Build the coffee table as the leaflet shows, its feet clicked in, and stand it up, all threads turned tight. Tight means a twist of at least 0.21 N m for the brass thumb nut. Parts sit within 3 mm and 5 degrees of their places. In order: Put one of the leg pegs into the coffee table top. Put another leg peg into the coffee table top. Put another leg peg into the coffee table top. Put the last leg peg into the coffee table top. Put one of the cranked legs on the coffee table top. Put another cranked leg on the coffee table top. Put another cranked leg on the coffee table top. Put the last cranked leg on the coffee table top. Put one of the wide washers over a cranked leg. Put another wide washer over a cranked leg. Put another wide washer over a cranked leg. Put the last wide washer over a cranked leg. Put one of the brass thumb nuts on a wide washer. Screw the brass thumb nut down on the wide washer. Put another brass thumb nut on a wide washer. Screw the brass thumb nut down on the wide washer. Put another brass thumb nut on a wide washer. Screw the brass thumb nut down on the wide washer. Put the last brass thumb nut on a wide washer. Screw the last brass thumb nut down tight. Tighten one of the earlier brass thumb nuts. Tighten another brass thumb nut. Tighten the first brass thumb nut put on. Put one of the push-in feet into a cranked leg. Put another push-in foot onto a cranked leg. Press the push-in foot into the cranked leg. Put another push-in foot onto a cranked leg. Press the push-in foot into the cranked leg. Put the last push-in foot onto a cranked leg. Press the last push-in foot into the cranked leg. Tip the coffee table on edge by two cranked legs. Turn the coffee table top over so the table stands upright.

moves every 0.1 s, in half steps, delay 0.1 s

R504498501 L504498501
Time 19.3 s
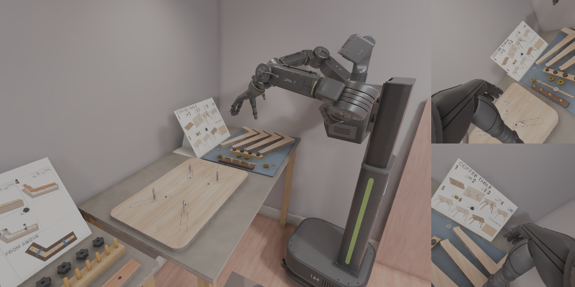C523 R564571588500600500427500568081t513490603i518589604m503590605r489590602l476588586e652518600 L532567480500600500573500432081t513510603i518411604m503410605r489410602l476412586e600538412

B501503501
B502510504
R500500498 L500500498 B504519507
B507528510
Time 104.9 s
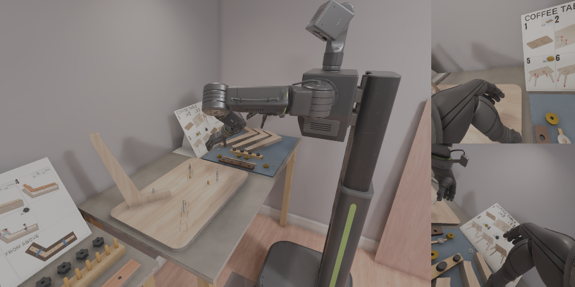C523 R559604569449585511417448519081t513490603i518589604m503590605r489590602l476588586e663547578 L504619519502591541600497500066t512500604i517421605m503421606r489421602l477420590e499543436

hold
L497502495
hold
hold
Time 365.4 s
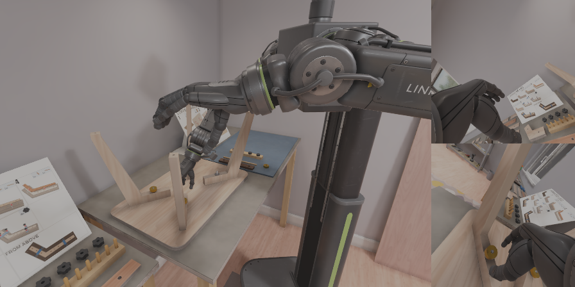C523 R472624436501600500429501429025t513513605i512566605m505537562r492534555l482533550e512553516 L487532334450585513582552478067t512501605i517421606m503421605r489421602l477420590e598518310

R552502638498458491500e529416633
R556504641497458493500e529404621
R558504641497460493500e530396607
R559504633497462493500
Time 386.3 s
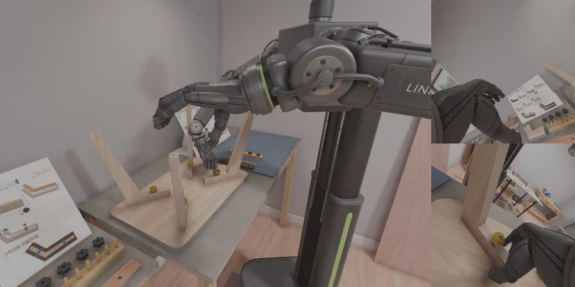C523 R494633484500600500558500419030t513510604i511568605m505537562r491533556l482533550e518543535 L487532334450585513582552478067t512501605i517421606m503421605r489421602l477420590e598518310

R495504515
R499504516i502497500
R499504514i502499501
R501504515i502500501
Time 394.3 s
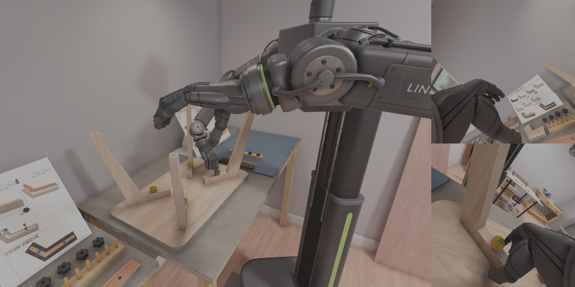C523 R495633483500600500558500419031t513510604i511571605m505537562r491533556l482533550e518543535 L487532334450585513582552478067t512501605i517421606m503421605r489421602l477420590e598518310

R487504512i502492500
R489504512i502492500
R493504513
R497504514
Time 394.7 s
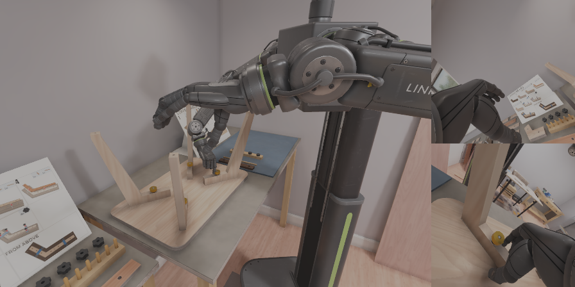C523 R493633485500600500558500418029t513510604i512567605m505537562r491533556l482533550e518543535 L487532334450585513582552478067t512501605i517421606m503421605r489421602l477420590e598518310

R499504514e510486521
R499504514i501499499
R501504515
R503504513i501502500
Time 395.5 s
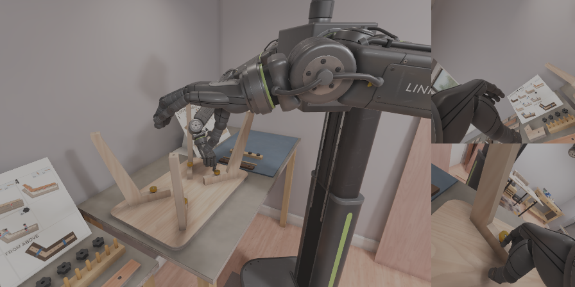C523 R494633490500600500558500419028t513510604i514565605m505537562r491533556l482533550e519542537 L487532334450585513582552478067t512501605i517421606m503421605r489421602l477420590e598519310

R511504504i499505500
R514504503
R514504503i500506500
R515504499
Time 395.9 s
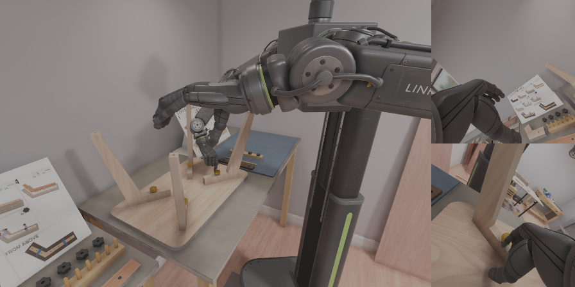C523 R496633491500600500558500419029t513510604i512566605m505537562r491533556l482533550e521541539 L487532334450585513582552478067t512501605i517421606m503421605r489421602l477420590e598519310

R513504497i500506500
R512504492i500507500
R512504490
R513504488
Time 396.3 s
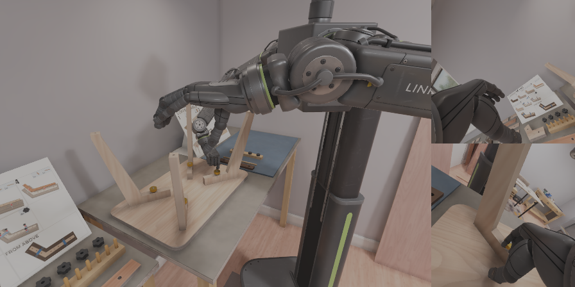C523 R498633491500600500558500419029t513510604i513566605m505537562r491533556l482533550e522541540 L487532334450585513582552478067t512501605i517421606m503421605r489421602l477420590e598519310

R509502488i500508499
R507502485
R504502482i499507499
R504502482
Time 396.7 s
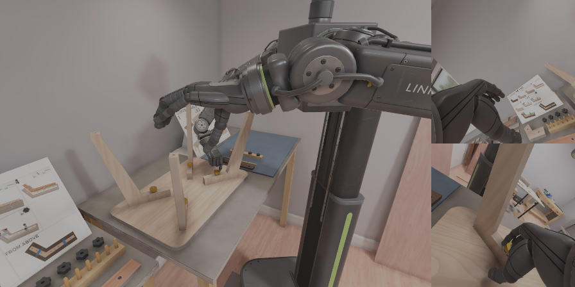C523 R500633490500600500558500419031t513510604i514570605m505537562r491533556l482533550e522541540 L487532334450585513582552478067t512501605i517421606m503421605r489421602l477420590e598519310

R500502482i499504500
R498502483i499503500
R496502483i499500500
R495504485i499496500
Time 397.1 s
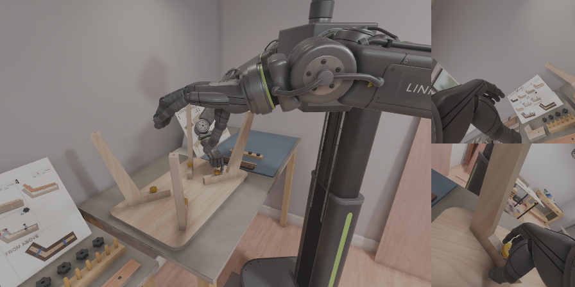C523 R501633487500600500558500419033t513510604i513574605m505537562r491533556l482533550e522541540 L487532334450585513582552478067t512501605i517421606m503421605r489421602l477420590e598519310

R497504485i500495501
R498504483i500495501
R496502483i499496500
R494502482i499496500
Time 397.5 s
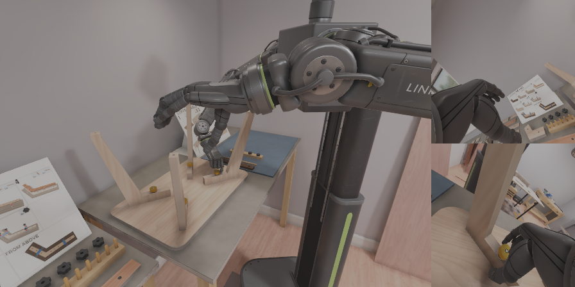C523 R501633485500600500558500419031t513510604i513570606m505537562r491533556l482533550e521542539 L487532334449585513582552478067t512501605i517421606m503421605r489421602l477420590e598519310

R494502482
R497504487
R498504491i500499500
Ri500501500
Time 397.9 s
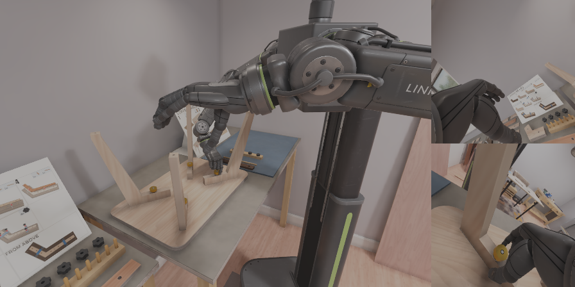C523 R500633482500600500558500419029t513510604i512567606m505537562r491533556l482533550e520542538 L487532334450585513582552478067t512501605i517421606m503421605r489421602l477420590e598519310

hold
hold
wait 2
R494504499
R489504502
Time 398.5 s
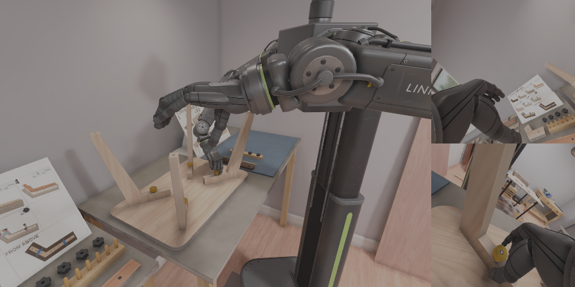C523 R500633482500600500558500419030t513510604i512568606m505537562r491533556l482533550e520543538 L487532334450585513582552478067t512501605i517421606m503421605r489421602l477420590e598519310

R485502501
R483502502
R483502502e502488509
R483504502i501499500
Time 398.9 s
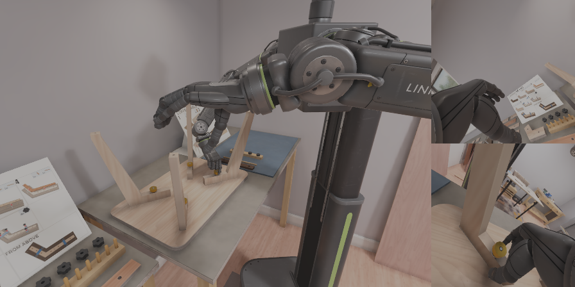C523 R499633482500600500558500419031t513510604i512570606m505537562r491533556l482533550e520543537 L487532334450585513582552478067t512501605i517421606m503421605r489421602l477420590e598519310

R481504502
R481504502i500496500
R481504504i500494500
R483504504i500492499
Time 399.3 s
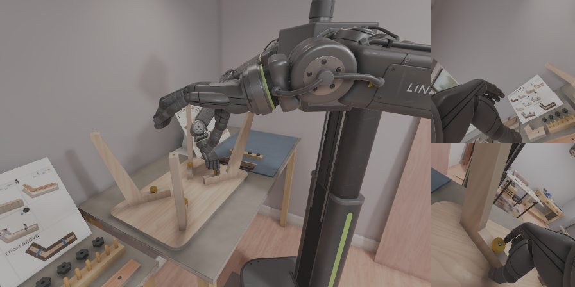C523 R496633483500600500558500419032t513510604i513573605m505537562r491533556l482533550e518542536 L487532334450585513582552478067t512501605i517421606m503421605r489421602l477420590e598518310

R484504507
R488504510i501491499
R489502512
R489502514i501492500
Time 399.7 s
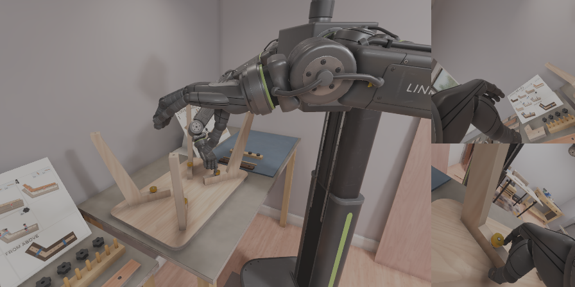C523 R494633484500600500558500419031t513510604i512571605m505537562r491533556l482533550e518543535 L487532334450585513582552478067t512501605i517421606m503421605r489421602l477420590e598518310

R493502515
R495504513i502494501
R499504514
R499504514
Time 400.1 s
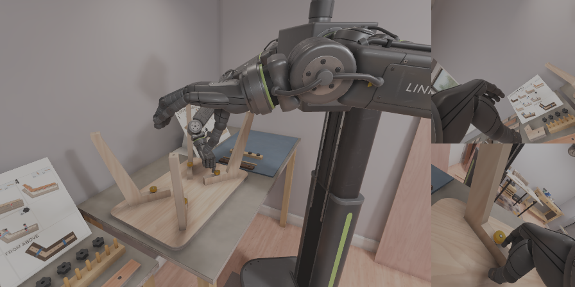C523 R493633486500600500558500418028t513510604i512565605m505537562r491533556l482533550e518542536 L487532334450585513582552478067t512501605i517421606m503421605r489421602l477420590e598518310

R501504515i501499500
R503504513i501501500
R504504511i500504500
R506504510i499505500
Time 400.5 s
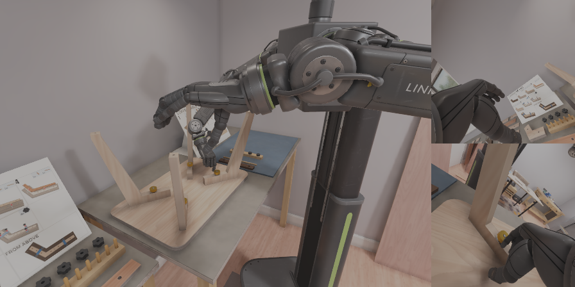C523 R493633489500600500558500419028t513510604i514564605m505537562r491533556l482533550e519542537 L487532334450585513582552478067t512501605i517421606m503421605r489421602l477420590e598518310

R507504508
R509504506
R511502504i500504500
R514502503
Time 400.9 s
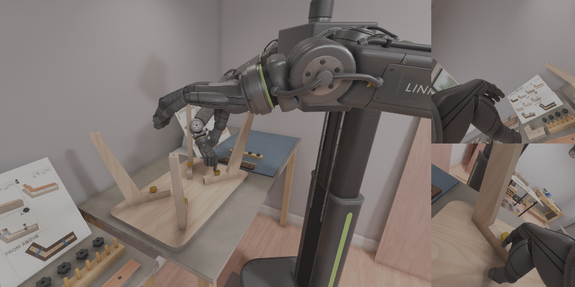C523 R495633491500600500558500419029t513510604i512566605m505537562r491533556l482533550e520542538 L487532334450585513582552478067t512501605i517421606m503421605r489421602l477420590e598518310

R514504503i501505500
R513504499
R513504497i501506500
R511504494i500506500
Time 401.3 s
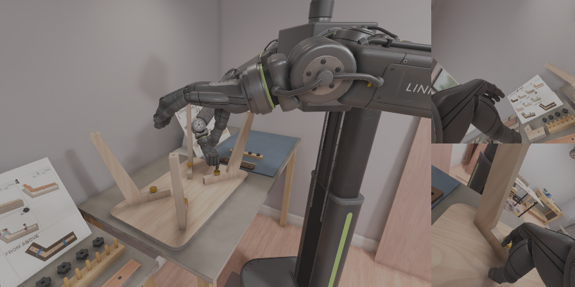C523 R497633491500600500558500419029t513510604i513566605m505537562r491533556l482533550e522541540 L487532334450585513582552478067t512501605i517421606m503421605r489421602l477420590e598518310

R512504492
R510502490
R509502488i499507500
R507502485i499507500
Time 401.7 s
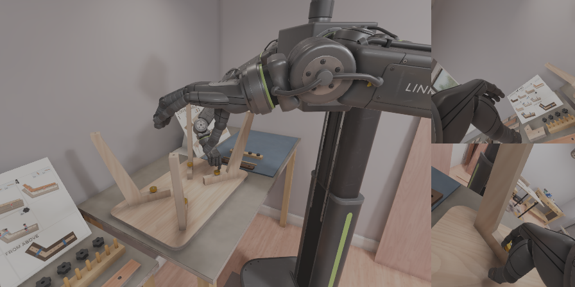C523 R500633490500600500558500419029t513510604i513567605m505537562r491533556l482533550e523541541 L487532334450585513582552478067t512501605i517421606m503421605r489421602l477420590e598518310

R506502483i499507500
R506502483
R502504482
R498504481
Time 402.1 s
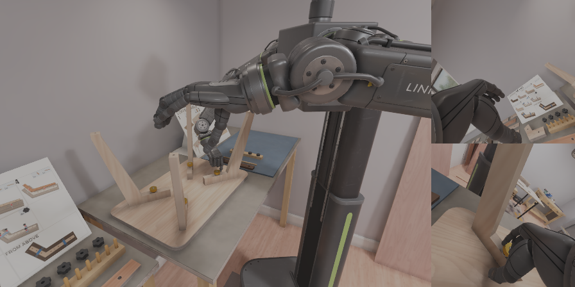C523 R501633489500600500558500419031t513510604i513570606m505537562r491533556l482533550e523541540 L487532334450585513582552478067t512501605i517421606m503421605r489421602l477420590e598518310

R496504481i498503499
R496502483i498502499e501490506
R491502484i498500500
R489502483
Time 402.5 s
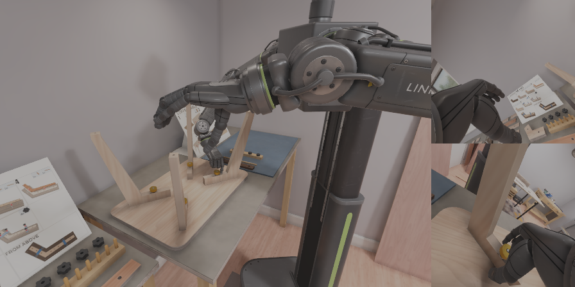C523 R501633486500600500558500419032t513510604i513573605m505537562r491533556l482533550e522542539 L487532334450585513582552478067t512501605i517421606m503421605r489421602l477420590e598518310

R487502485i499497500
R488504487i500496500
R486504491i500496500
R485504493i500496500
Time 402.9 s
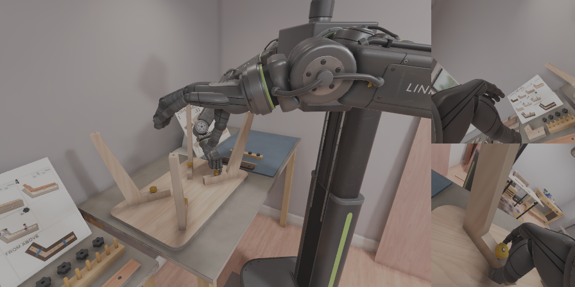C523 R499633484500600500558500419032t513510604i512572605m505537562r491533556l482533550e520542538 L487532334450585513582552478067t512501605i517421606m503421605r489421602l477420590e598518310

R483502494i500495500
R480502496i500494500
R480504498i501493500
R480504500
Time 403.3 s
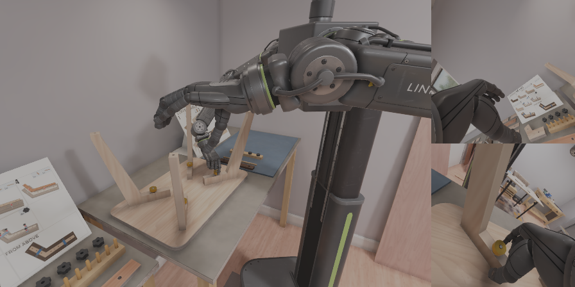C523 R497633483500600500558500419032t513510604i512573605m505537562r491533556l482533550e519542536 L487532334450585513582552478067t512501605i517421606m503421605r489421602l477420590e598518310

R481504502i501492500
R482502506i500491500
R486504509i500490500
R485504511i500489500
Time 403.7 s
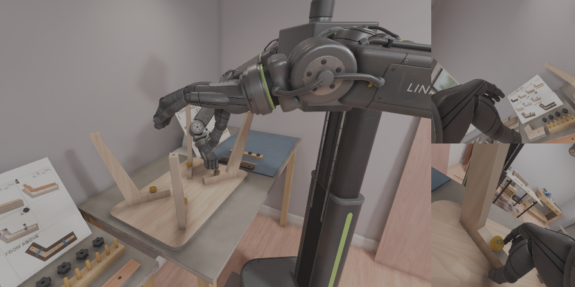C523 R495633483500600500558500419032t513510604i512573605m505537562r491533556l482533550e518543535 L487532334450585513582552478067t512501605i517421606m503421605r489421602l477420590e598518310

R487504512
R496504499i501487499
R501504496i502487499
hold
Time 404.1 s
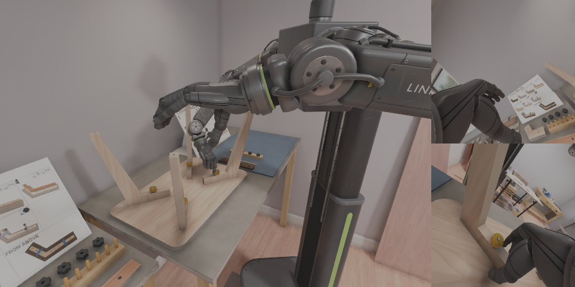C523 R494633484500600500558500419028t513510604i512565605m505537562r491533556l482533550e518543535 L487532334450585513582552478067t512501605i517421606m503421605r489421602l477420590e598518310

Ri502497500
Ri502499500 L499504494
Ri502500501
Ri502502501 Li500498499m500501500
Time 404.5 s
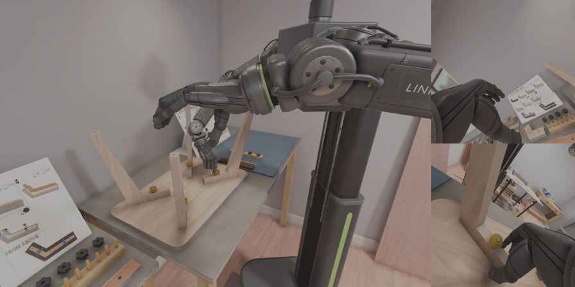C523 R494633484500600500558500418027t513510604i513563605m505537562r491533556l482533550e518543535 L487532334450585513582552478067t512501605i517421606m503421605r489421602l477420590e598518310

R505488497i501503501 L501528516504504493500t500494500i500504499m500506500r500506500l500504502
R510464492i501503500 L504564550506512481500t500489500i500510500m500512500r500511500l500510502
R526450485i501504500 L506596577510520472500t500489500i500513500m500512500r500511500l500510502
R545448483 L507612592513524466500t500489500i500513500m500512500r500512500l500511500
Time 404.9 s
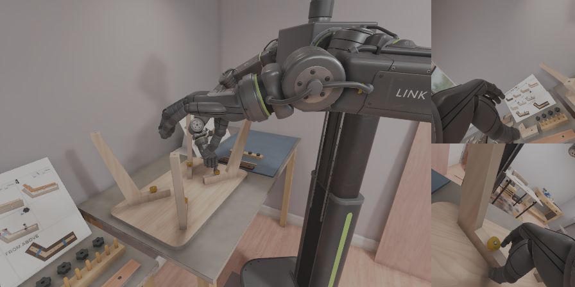C523 R495629483500600500558500418028t513510604i514565605m505537562r491533556l482533550e518541537 L487538339456588517585547476052t512493605i517428605m503429605r489429602l477427592e597518310

R544464485i499502500 L508618594513524466500t500490500i500512500m500512500r500512500l500511500e450488485
R529480490 L508618594511522468500t500490500i500512500m500512500r500512500l500511500
Ri499501500 L508618594511520470500t500490500i500510500m500505500r500506500l500510500
L508616594508518471500t500491500i500506500m500505500r500506500l500505500
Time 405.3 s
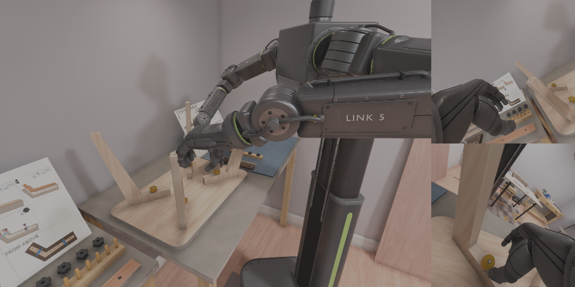C523 R502623481500600500558500419030t513510604i513568605m505537562r491533556l482533550e521537542 L490558357476593527589533467025t512481605i517443605m503444605r489443602l477441592e587514306

L510616596507516475500t500496500i500503500m500503500l500504500
L510612598507514479500t500500499m500501500
R498504498e515492516 L513612603504512482500t501492498i500505499m500503499e377516510
Re510490512 L514610607503510486500t500498500i500501500m500501500
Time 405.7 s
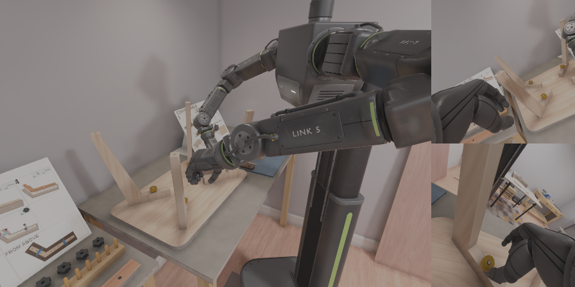C523 R502623481500600500558500419030t513510604i513568605m505537562r491533556l482533550e521537542 L493581377494594532589519459015t513475604i517448605m503447605r489447602l477446592e562512305

L515608612502504492500t501492498i500504498m500502499
L512602615500500498500t501486495i500507497m500504498
L512598617497494503500t500502501i500498501m500500501
L511596619494490509500i500495502m500499501e425626572
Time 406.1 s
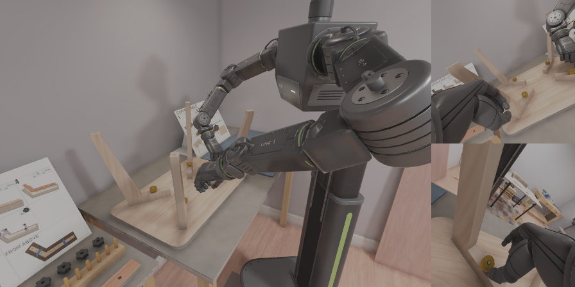C523 R502623481500600500558500419030t513510604i513568605m505537562r491533556l482533550e521536542 L496597394499595532589516457000t514464601i517454603m503450604r489448602l477446592e548522309

L512592623491486512500t499509503
L512590625488484516500
L513586628486482519500
L515584630485480521500e469638645
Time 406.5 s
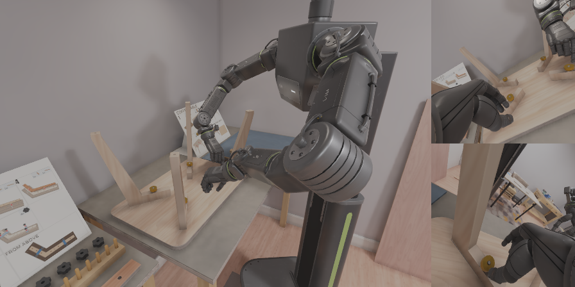C523 R502623481500600500558500419030t513510604i513568605m505537562r491533556l482533550e521536542 L498613416491596527590519462012t513473605i517448605m503448605r489448602l477446592e537544323

L514580632483476523500e483630664
L516578634482476525500e498620680
L515584620483476523500e515600677
L512596597486480519500e527578661
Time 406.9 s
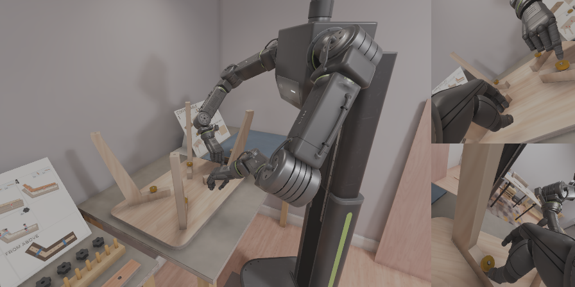C523 R502623481500600500558500419030t513510604i513568605m505537562r491533556l482533550e521536542 L501626439475596516591528471013t513473605i517448606m503448605r489448602l477446592e534566347

L505592562491486514500e537556625
L500580529e542540581
L497556505e535526546
L497534495
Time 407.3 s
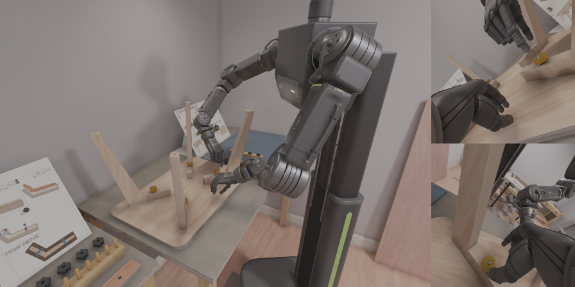C523 R502623481500600500558500419030t513510604i513568605m505537562r491533556l482533550e521536542 L502641450467594509591534477013t513473605i517448606m503448605r489448602l477446592e539576368

hold
hold
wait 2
L497510497
L497516495
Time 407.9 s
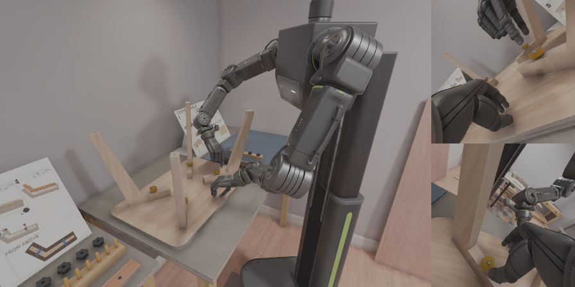C523 R502623481500600500558500419030t513510604i513568605m505537562r491533556l482533550e521537542 L502643450467594509591534477012t512473604i517448606m503448605r489448602l477446592e541578370

L497518495
L495518497
L493518496t500504501
L493516496t501506502
